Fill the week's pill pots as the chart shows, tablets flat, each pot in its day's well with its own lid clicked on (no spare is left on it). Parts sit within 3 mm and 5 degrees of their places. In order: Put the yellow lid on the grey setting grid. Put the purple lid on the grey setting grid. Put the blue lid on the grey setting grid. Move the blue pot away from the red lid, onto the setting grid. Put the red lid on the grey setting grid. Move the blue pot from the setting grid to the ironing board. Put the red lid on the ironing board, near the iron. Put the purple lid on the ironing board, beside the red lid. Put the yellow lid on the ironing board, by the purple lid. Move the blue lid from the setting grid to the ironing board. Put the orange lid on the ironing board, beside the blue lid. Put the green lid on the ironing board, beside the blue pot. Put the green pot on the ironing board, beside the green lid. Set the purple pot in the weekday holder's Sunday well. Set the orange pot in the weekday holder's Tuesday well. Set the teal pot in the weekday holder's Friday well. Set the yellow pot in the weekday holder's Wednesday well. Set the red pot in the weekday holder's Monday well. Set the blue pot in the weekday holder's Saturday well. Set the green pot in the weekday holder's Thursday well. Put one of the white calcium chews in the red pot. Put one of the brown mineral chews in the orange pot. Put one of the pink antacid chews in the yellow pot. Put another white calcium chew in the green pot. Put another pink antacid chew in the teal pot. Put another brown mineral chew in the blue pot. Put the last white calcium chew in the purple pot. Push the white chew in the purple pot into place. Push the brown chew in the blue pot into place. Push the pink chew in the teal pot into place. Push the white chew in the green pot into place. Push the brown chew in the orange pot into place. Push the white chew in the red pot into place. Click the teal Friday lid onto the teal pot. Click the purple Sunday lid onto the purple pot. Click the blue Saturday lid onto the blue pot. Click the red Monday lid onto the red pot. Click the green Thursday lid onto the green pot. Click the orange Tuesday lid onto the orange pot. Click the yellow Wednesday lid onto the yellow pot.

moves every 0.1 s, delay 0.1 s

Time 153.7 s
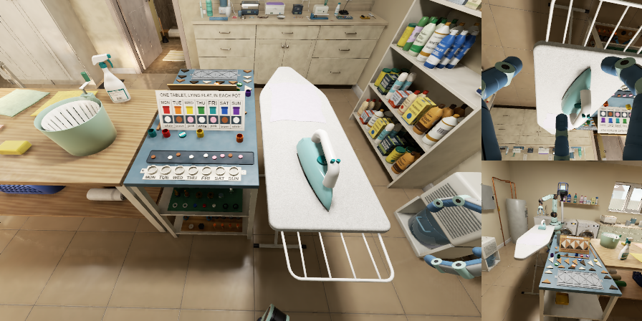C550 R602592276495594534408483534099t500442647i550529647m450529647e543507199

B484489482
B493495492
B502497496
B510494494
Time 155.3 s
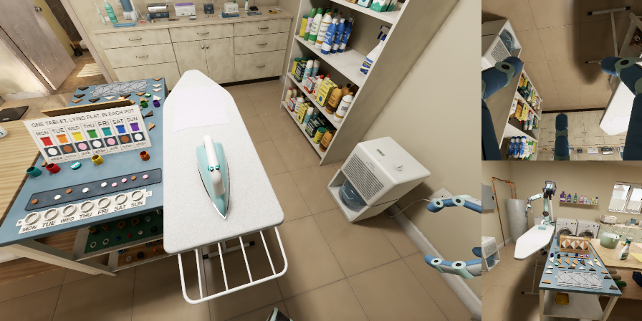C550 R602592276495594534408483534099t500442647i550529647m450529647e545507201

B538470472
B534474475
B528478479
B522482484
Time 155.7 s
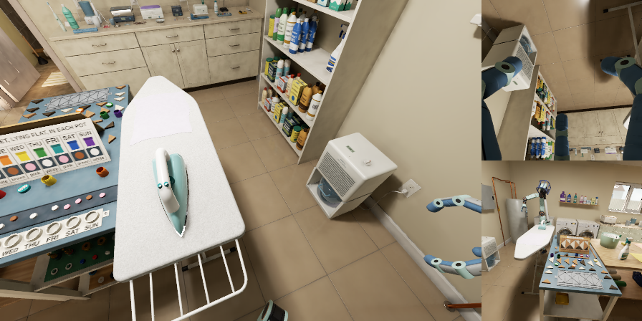C550 R602592276495594534408483534099t500442647i550529647m450529647e544507201

B517487488
B510493493
B504498499
B505500507
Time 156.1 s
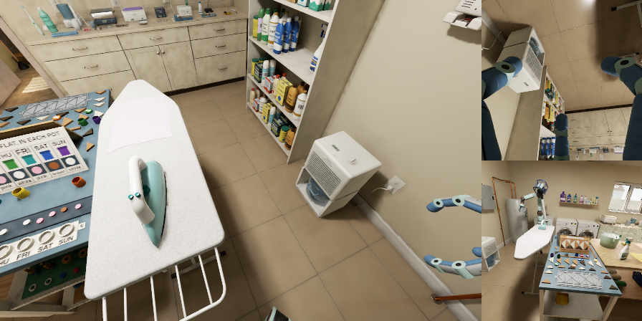C550 R602592276495594534408483534099t500442647i550529647m450529647e542507200

B512500517
B521500527
B529500537
B536500547
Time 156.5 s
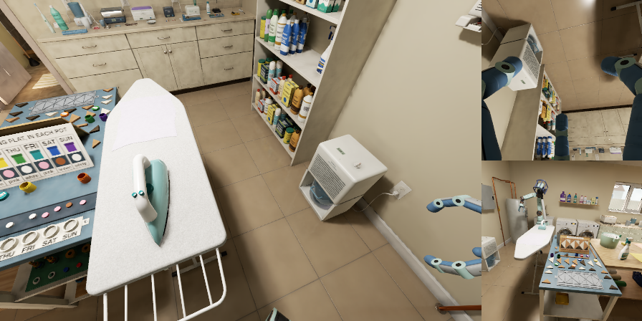C550 R602592276495594534408483534099t500442647i550529647m450529647e544507202

B541501554
B547501561
B552502568
B554503572
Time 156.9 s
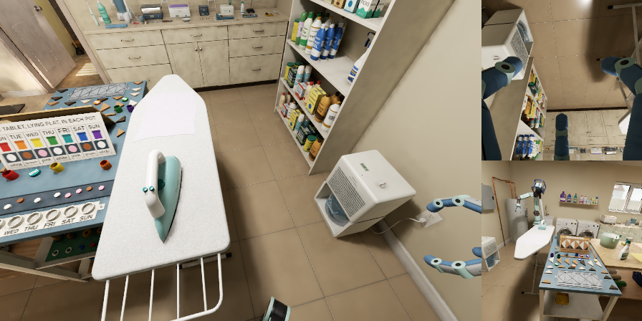C550 R602592276495594534408483534099t500442647i550529647m450529647e545507203

B557503575
B559503578
B558503577
B557503577
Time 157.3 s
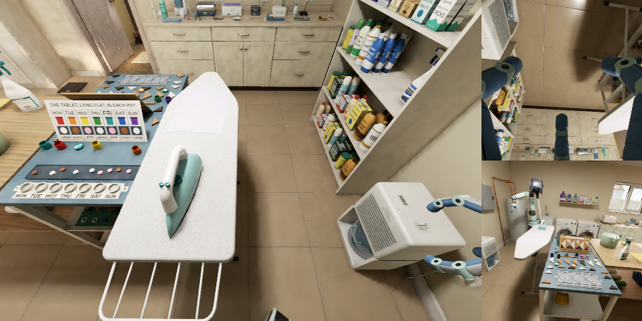C550 R602592276495594534408483534099t500442647i550529647m450529647e544507203

B557503577
B554502572
B551502567
B546502561
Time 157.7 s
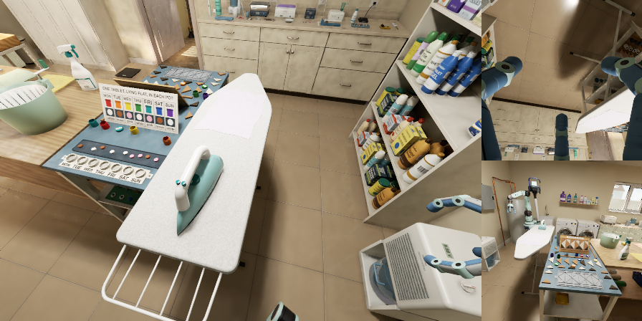C550 R602592276495594534408483534099t500442647i550529647m450529647e544507202

B540501553
B533501544
B526500535
B518500525
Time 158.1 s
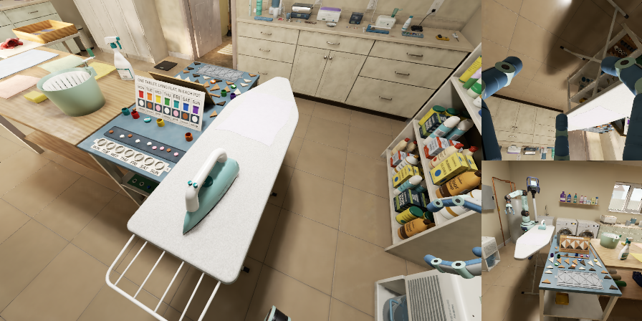C550 R602592276495594534408483534099t500442647i550529647m450529647e543507201

B510500514
B504500505
B503500501
B507500501
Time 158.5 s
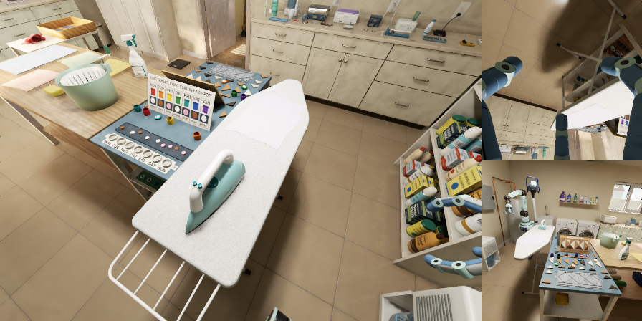C550 R602592276495594534408483534099t500442647i550529647m450529647e543507201

B512499502
B517499503
B521499504
B525499505
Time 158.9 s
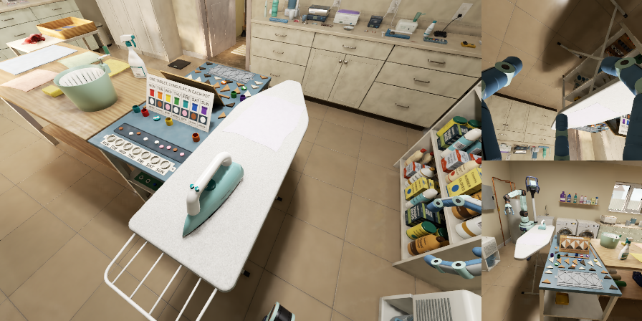C550 R602592276495594534408483534099t500442647i550529647m450529647e544507202

B528499505
B533500506
B537500507
B541499508
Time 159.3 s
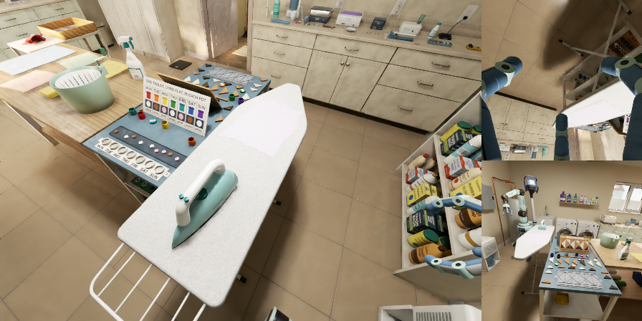C550 R602592276495594534408483534099t500442647i550529647m450529647e544507202

B545498508
B547499508
B551499510
B554499511
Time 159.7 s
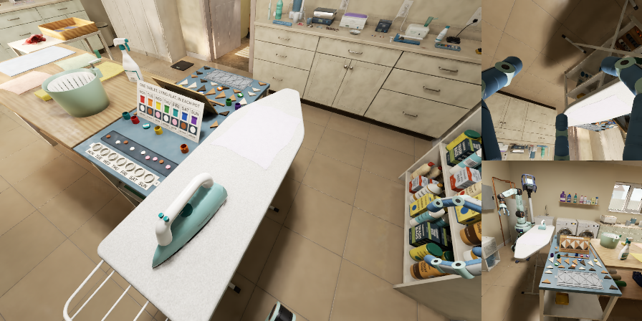C550 R602592276495594534408483534099t500442647i550529647m450529647e545507203

B556499510
B560499511
B561498511
B565498512
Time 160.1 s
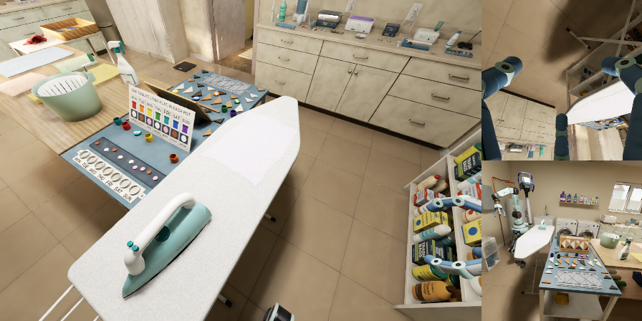C550 R602592276495594534408483534099t500442647i550529647m450529647e545507203

B566499512
B569499513
B571499513
B572499514
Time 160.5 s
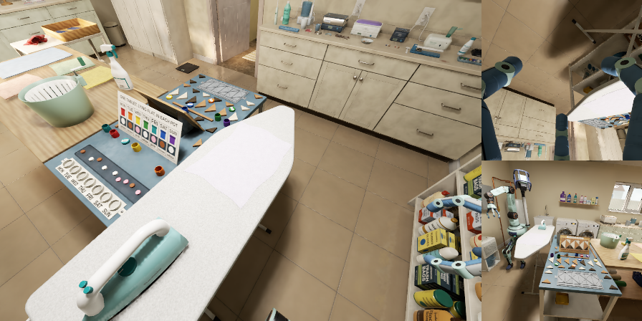C550 R602592276495594534408483534099t500442647i550529647m450529647e545507204

B572499514
B573498514
B574498514
B573499513
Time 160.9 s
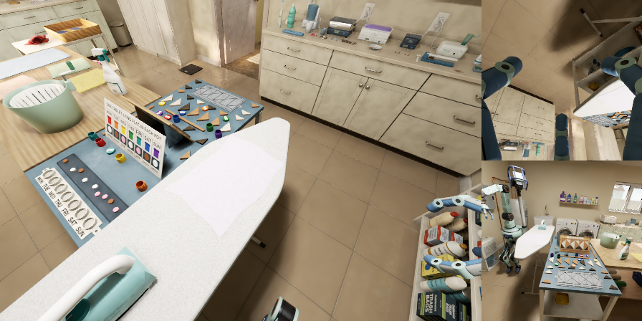C550 R602592276495594534408483534099t500442647i550529647m450529647e545507203

B574499513
B574499514
B573498514
B572498514
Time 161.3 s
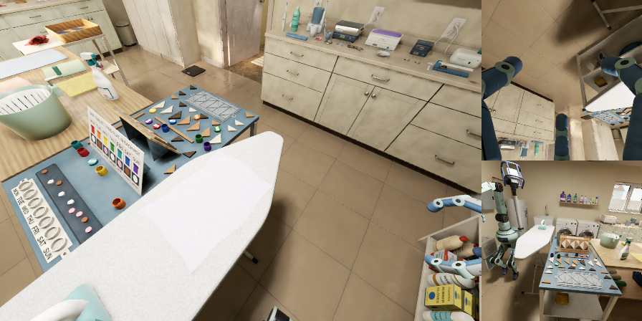C550 R602592276495594534408483534099t500442647i550529647m450529647e545507203

B571499513
B572499513
B569499513
B567498513
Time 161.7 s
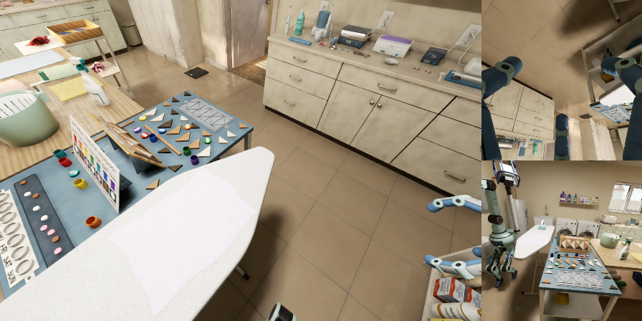C550 R602592276495594534408483534099t500442647i550529647m450529647e545507203

B565498512
B562499511
B561499511
B558499511
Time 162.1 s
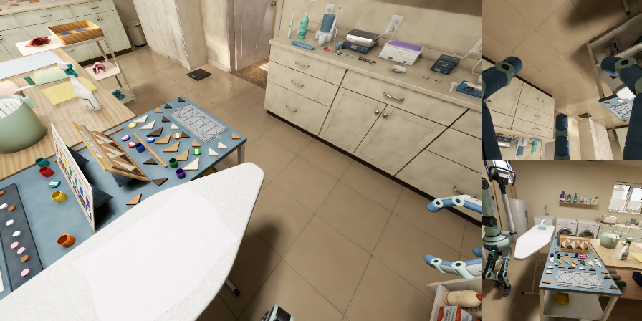C550 R602592276495594534408483534099t500442647i550529647m450529647e545507203

B555499510
B553499510
B548499509
B545499509
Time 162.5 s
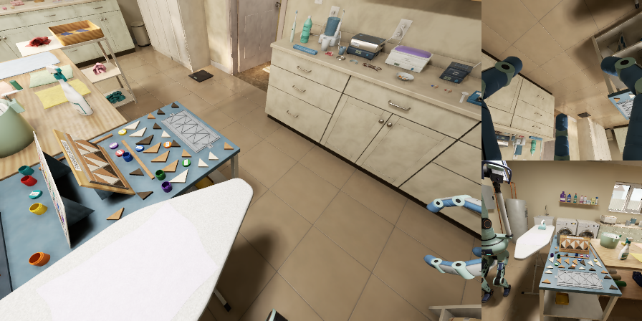C550 R602592276495594534408483534099t500442647i550529647m450529647e544507202

B542499508
B538499507
B533499506
B530499506
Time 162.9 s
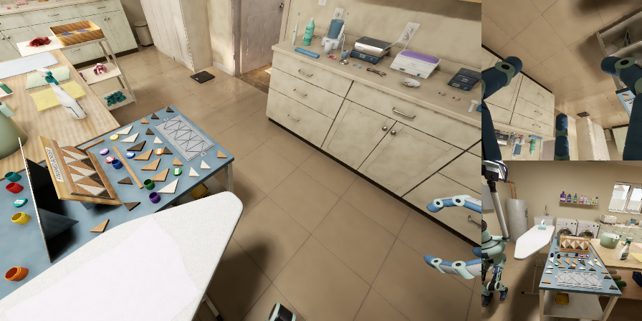C550 R602592276495594534408483534099t500442647i550529647m450529647e544507202

B526499505
B522499504
B517500503
B513500502
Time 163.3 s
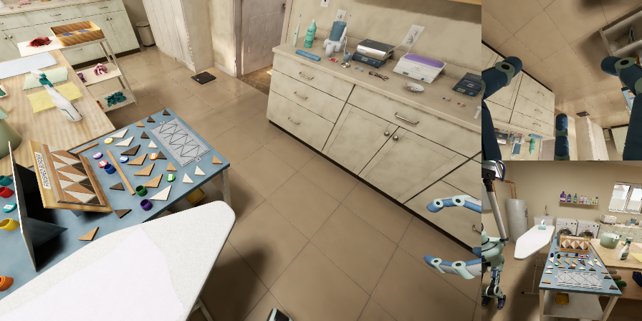C550 R602592276495594534408483534099t500442647i550529647m450529647e543507201

B509500502
hold
B502499502
B505498507
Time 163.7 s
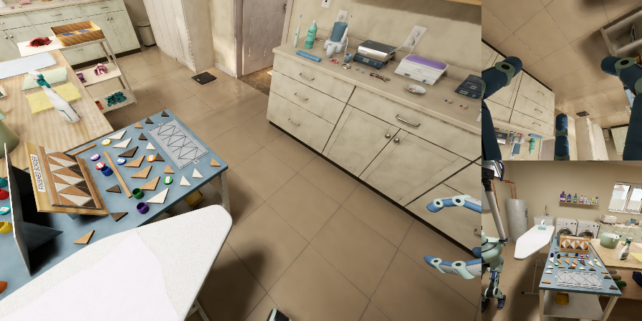C550 R602592276495594534408483534099t500442647i550529647m450529647e543507200

B511497514
B516496521
B521494529
B526493535
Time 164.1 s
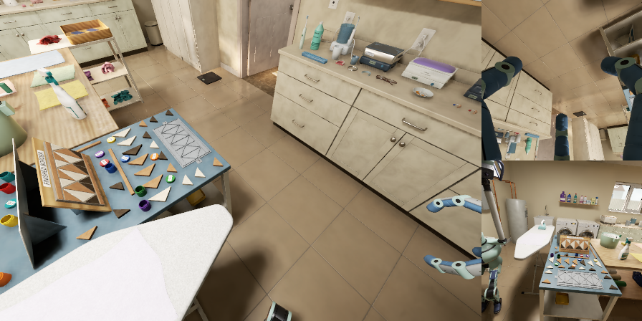C550 R602592276495594534408483534099t500442647i550529647m450529647e544507201

B531492542
B535491548
B539491553
B543490558
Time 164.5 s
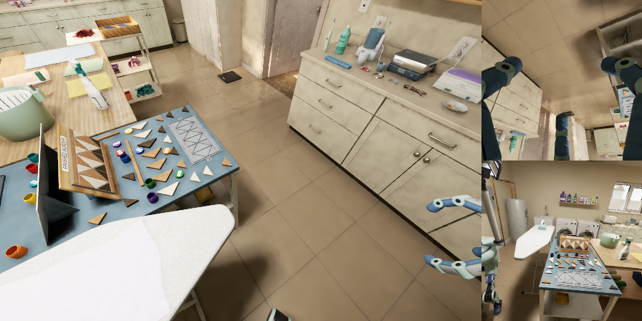C550 R602592276495594534408483534099t500442647i550529647m450529647e544507202

B547489564
B549489567
B552488571
B555488575
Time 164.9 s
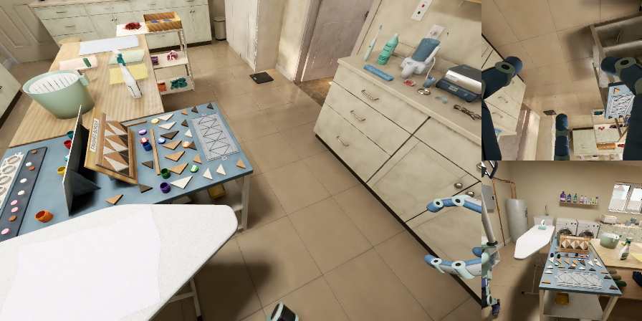C550 R602592276495594534408483534099t500442647i550529647m450529647e545507203

B557488577
B560487581
B561487582
B562487584
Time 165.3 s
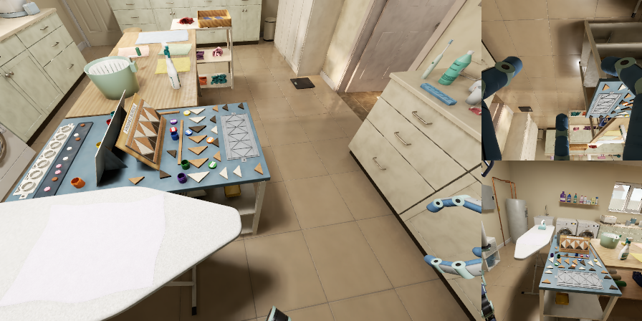C550 R602592276495594534408483534099t500442647i550529647m450529647e546507203

B561487584
B561487583
B559487581
B559487581
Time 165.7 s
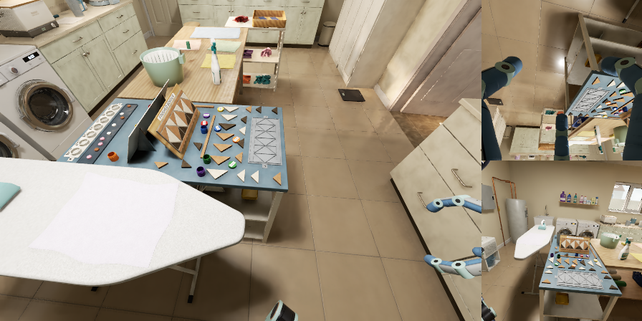C550 R602592276495594534408483534099t500442647i550529647m450529647e545507203

B557488577
B554488573
B551488570
B549489568
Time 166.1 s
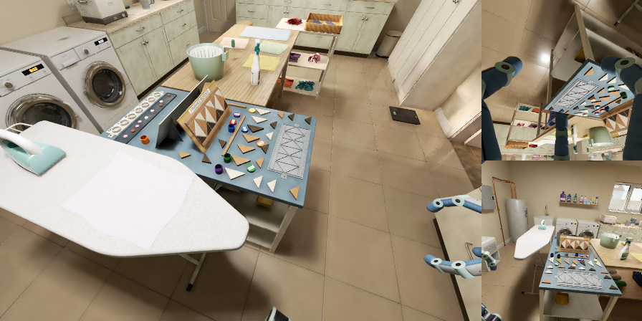C550 R602592276495594534408483534099t500442647i550529647m450529647e545507202

B546489563
B543490559
B538491552
B535491547
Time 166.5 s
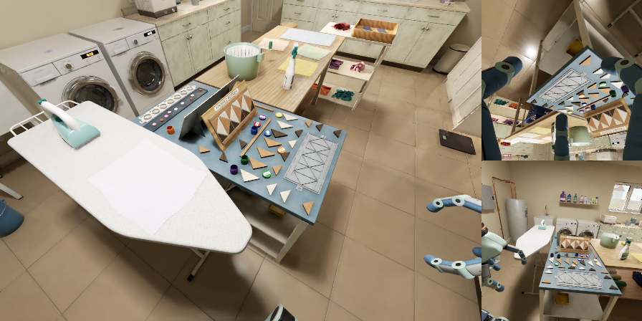C550 R602592276495594534408483534099t500442647i550529647m450529647e544507202

B530492541
B525493535
B520495527
B515496520
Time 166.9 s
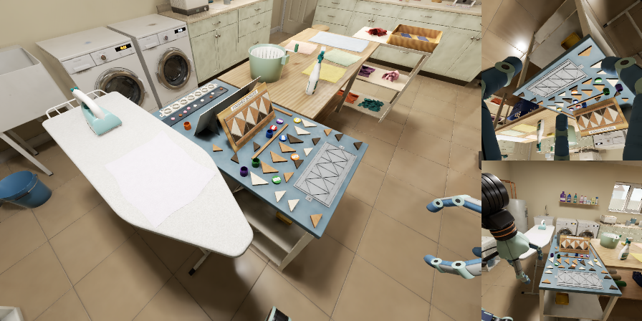C550 R602592276495594534408483534099t500442647i550529647m450529647e543507201

B510497514
hold
hold
hold
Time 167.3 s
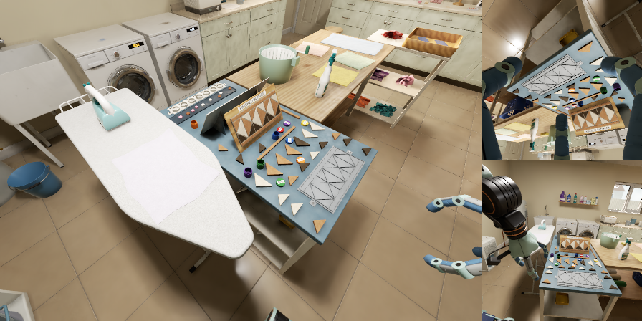C550 R602592276495594534408483534099t500442647i550529647m450529647e542507200

hold
hold
B501499499
B508496496
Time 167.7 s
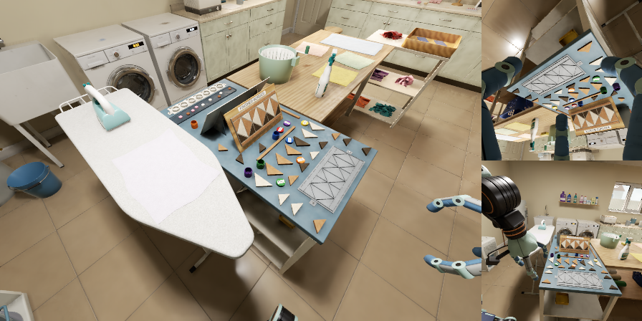C550 R602592276495594534408483534099t500442647i550529647m450529647e543507200

B519491491
B531486485
B542480480
B549476476
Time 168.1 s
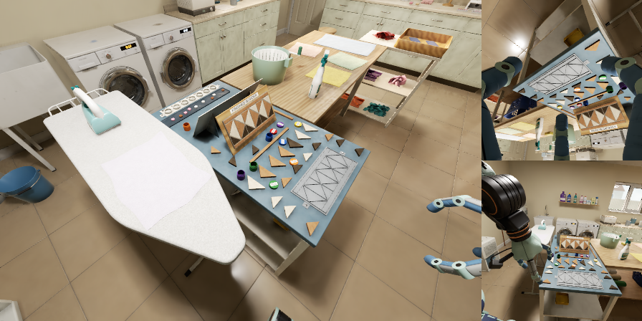C550 R602592276495594534408483534099t500442647i550529647m450529647e546507202

B553474474
B554474473
B554474473
B551475474
